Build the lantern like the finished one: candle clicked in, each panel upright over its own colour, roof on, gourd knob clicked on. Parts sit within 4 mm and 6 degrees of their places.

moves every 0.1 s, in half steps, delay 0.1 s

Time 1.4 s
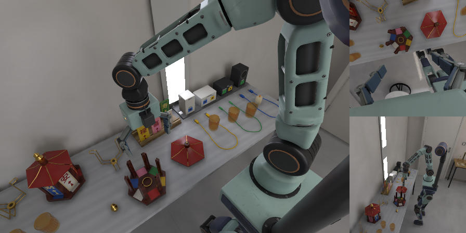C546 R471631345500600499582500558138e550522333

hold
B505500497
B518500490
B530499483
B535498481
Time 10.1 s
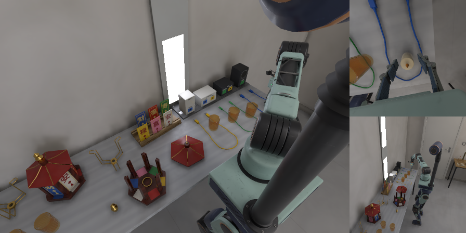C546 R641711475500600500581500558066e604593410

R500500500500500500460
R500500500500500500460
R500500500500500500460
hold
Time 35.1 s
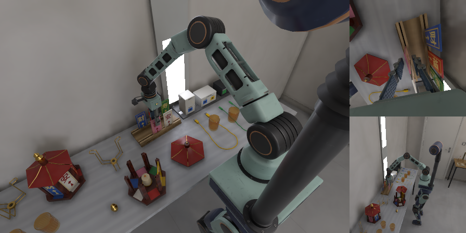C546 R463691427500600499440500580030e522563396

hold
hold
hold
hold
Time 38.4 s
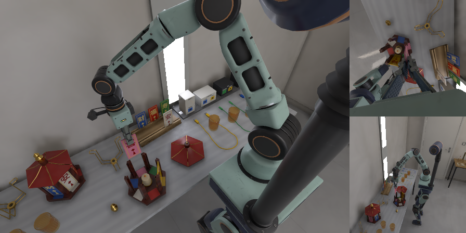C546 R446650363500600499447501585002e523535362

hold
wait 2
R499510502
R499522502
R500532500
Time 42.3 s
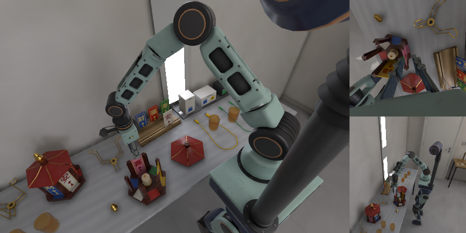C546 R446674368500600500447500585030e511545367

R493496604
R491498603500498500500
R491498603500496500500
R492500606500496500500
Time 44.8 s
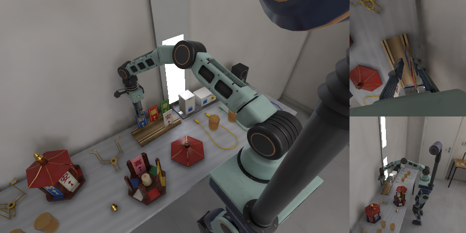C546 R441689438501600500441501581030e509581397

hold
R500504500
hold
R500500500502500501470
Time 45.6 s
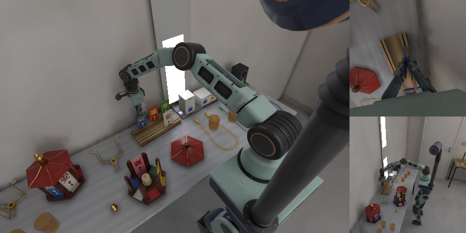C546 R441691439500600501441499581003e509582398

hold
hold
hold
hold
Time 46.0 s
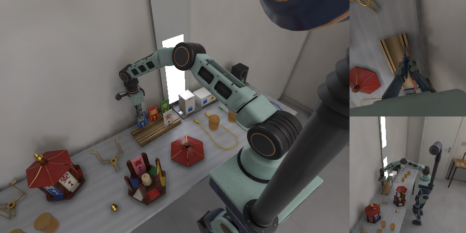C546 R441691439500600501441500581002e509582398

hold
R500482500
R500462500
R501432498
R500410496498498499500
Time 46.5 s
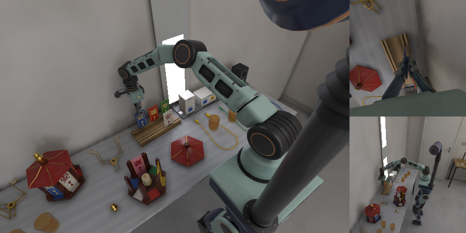C546 R441686438500600501441499581002e510580397

R499394484498494499500e521448488
R500394469500490500500
R500402451500484500500
R500412433498480499500
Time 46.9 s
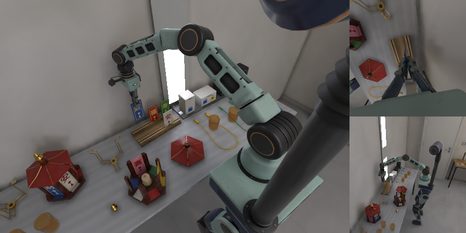C546 R440663434499600501436499577002e514568394

R499428417499474497500
R498444405499470497500
R497460394498468499500
R499472390498466499500
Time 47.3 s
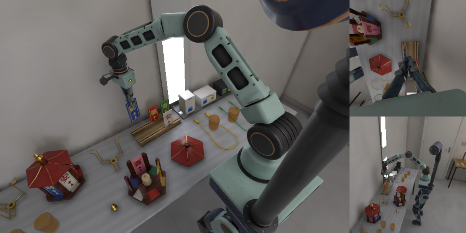C546 R440649415500600501422500563002e519553386

R499484390498466499500
R496492386498466499500
R496498386498464499500
R498500387498464499500
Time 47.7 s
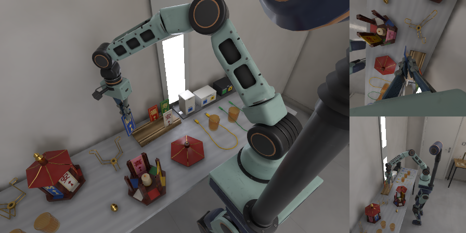C546 R439645391500600500409500541002e521544377

R498502387498464499500
R498504387500466500500
R497506389499466502500
R497508394497468501500
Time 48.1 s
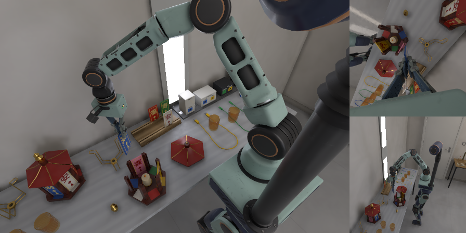C546 R439646366500600500401500515002e520540370

R498512414498474499500
R498514441498482499500
R499516470498490499500
R500514491
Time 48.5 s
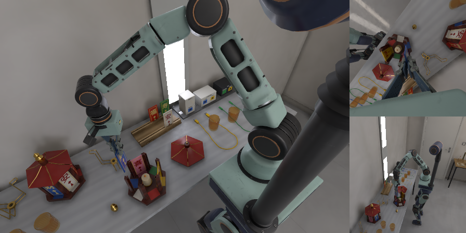C546 R439649349500600500400500498002e517540365

R500508500
hold
hold
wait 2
R500512500
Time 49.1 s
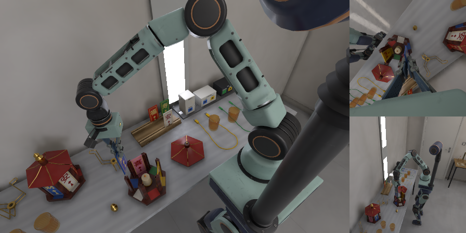C546 R439650349500600499400500497002e516541366

R500522500
R500528500
R500528500
R500518500
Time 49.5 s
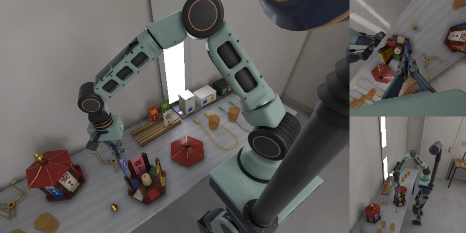C546 R439654349500600499400500497002e514542366

hold
R500500500
hold
R500504500
R500514500
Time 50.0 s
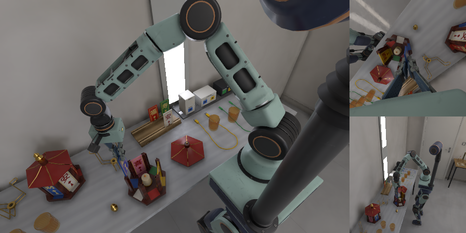C546 R439657349500600499400500497002e514543366

R500530500
R500556500
R500576500499500502500e472534515
R501584498e470538516
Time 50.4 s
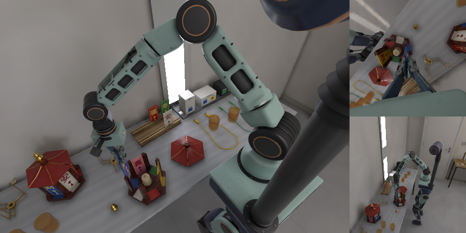C546 R439664349500600499400500497002e510546367

R501582498
R499570497
R500556500
R500536500
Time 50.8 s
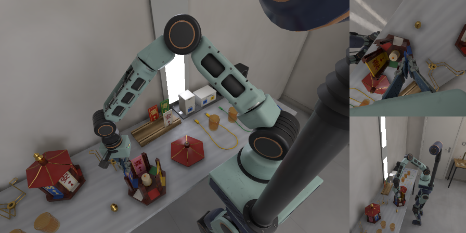C546 R439681349500600499400500497002e503554369

R500522500
hold
R501502498
hold
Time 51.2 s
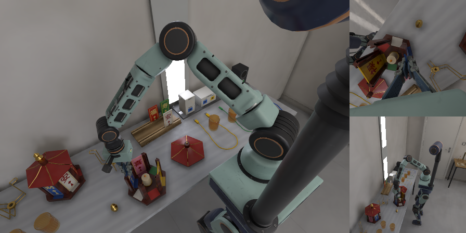C546 R439687349500600499400500497002e501557370

hold
hold
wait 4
R499500497498500499524
hold
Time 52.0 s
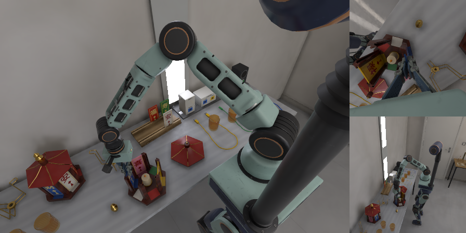C546 R439687349500600499400500497002e501557369

R500500500
hold
hold
hold
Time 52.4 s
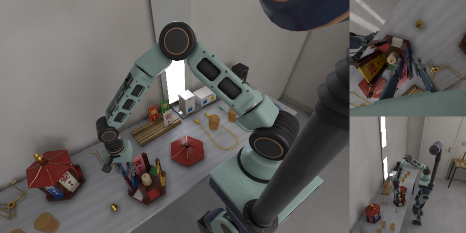C546 R439687348500600499400500497030e501557370

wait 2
R500482500
R501464503
R505442512500504500500
R514436527500508500500
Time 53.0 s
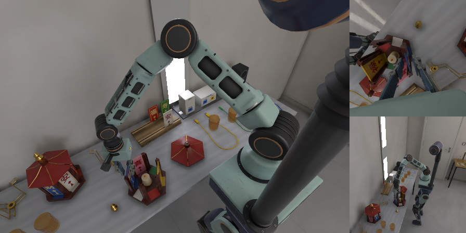C546 R439683349500600499400500497030e503555370

R526452555500516500500
R538480581500524500500
R542496595500528500500
R543498597501530498500
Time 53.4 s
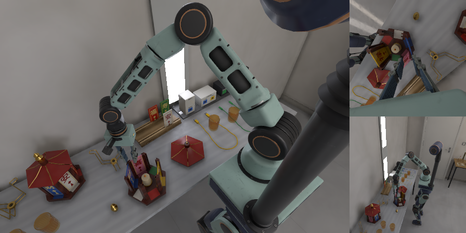C546 R444673360499600499400499509030e512548373

R543498593501530498500
R542498595501530498500
R542498595500528500500
R544500596500528500500
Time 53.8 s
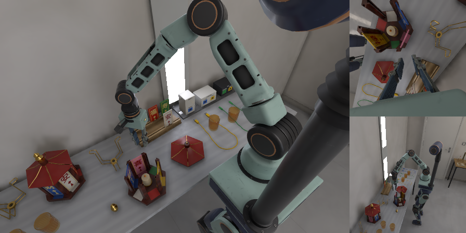C546 R453672381500600499405500531030e521545378

R544502596501530498500
R542502595501530498500
R542502595500528500500
R542502595502528501500
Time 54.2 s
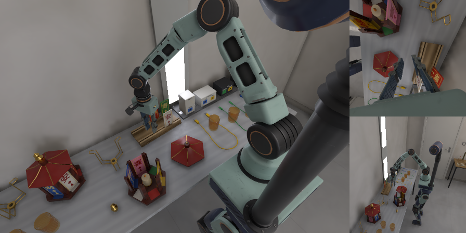C546 R463673401500600499414500551030e528546384

R544504596503528499500
R542504595501528498500
R542508592500528500500
R540512587502528501500
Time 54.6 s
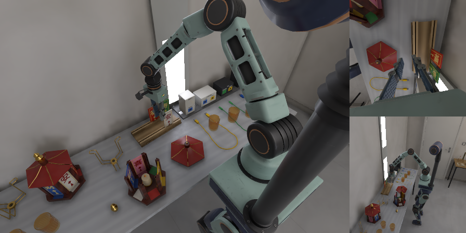C546 R472673422500600500427500568030e534548391

R531514569503522499500
R521514548501514498500
R511514528500508500500
R505512513502504501500
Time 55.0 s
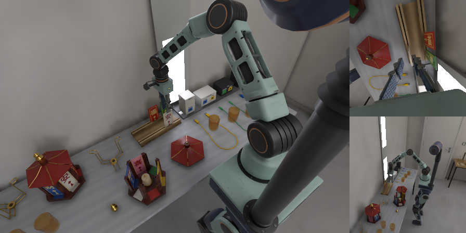C546 R479676437500600500439501579030e536553396

R503506504
hold
R500500500
hold
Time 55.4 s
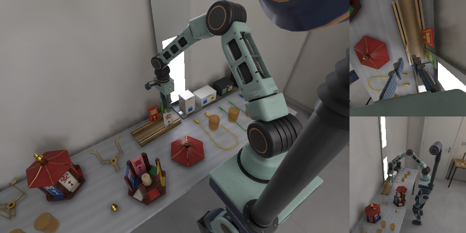C546 R480678439500600500440500580030e536554397

hold
hold
R499516502498500499500
R497532505497500501500
R498548504
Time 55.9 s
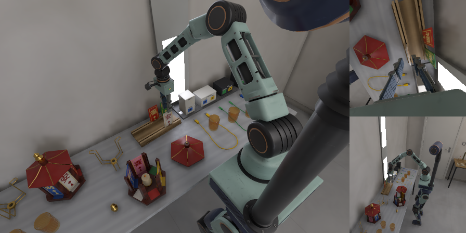C546 R480679439500600500440500580030e536555398

R499552502
R498544499
R498528499
R500512500
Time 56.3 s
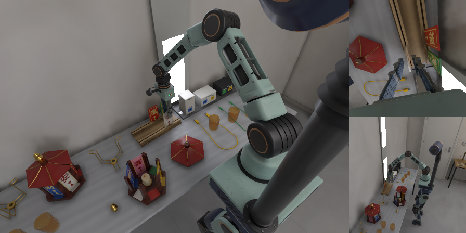C546 R479689440500600499440501580030e534561401

R502504501
hold
R500500500500500500470
hold
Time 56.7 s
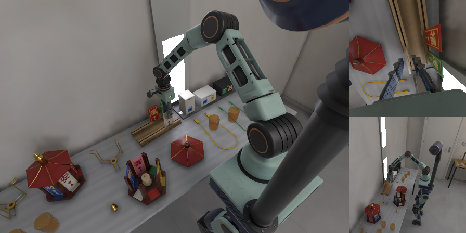C546 R480691440500600499440501580030e533562402

hold
hold
hold
hold
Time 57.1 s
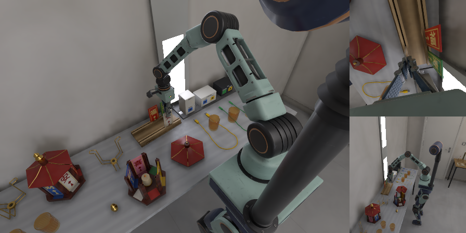C546 R479691440500600499440501580003e533562402

hold
hold
hold
hold
R500484500
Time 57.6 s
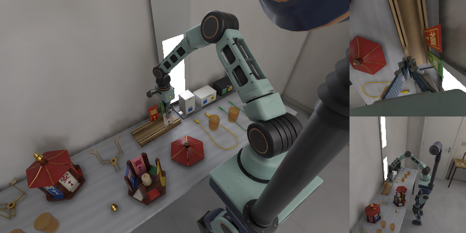C546 R479691440500600499440501580002e533562402

R500464500
R501436498
R501414494500502500500
R495402482498506499500e523450467
